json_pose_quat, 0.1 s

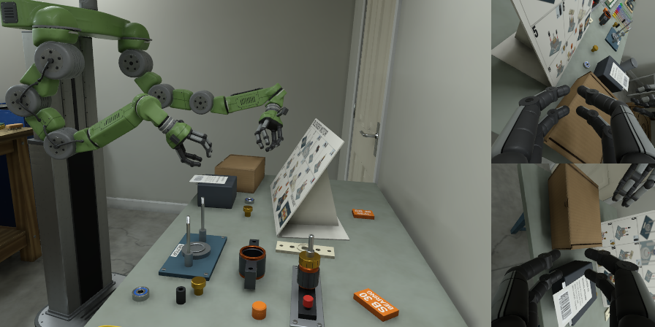R 491 -12 127, 63 38 -68, 72 4 69, 36, tips 18 -26 146, 18 26 147, -18 26 147, -18 -26 146. L 671 173 149, 10 -70 -71, -67 -57 47, 10, tips 18 13 147, 18 -13 147, -18 -13 147, -18 13 147. Base. Camera 1022 -1122 432, -31 92 -26, 94 33 3
{"right": {"position": [0.491, -0.012, 0.127], "rotation": [0.133, 0.581, 0.707, 0.380], "gripper": 0.036, "thumb": [0.018, -0.026, 0.146], "index": [0.018, 0.026, 0.147], "middle": [-0.018, 0.026, 0.147], "ring": [-0.018, -0.026, 0.146]}, "left": {"position": [0.671, 0.173, 0.149], "rotation": [0.334, 0.869, -0.318, 0.181], "gripper": 0.010, "thumb": [0.018, 0.013, 0.147], "index": [0.018, -0.013, 0.147], "middle": [-0.018, -0.013, 0.147], "ring": [-0.018, 0.013, 0.147]}, "base": [0.000, 0.000, 0.000]}

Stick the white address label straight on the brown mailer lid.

{"right": {"position": [0.482, -0.043, 0.124], "rotation": [0.207, 0.559, 0.692, 0.408], "thumb": [0.018, -0.027, 0.146], "middle": [-0.018, 0.025, 0.147], "ring": [-0.018, -0.025, 0.146]}, "left": {"position": [0.666, 0.171, 0.156], "rotation": [0.317, 0.841, -0.387, 0.207], "thumb": [0.018, 0.013, 0.146]}}
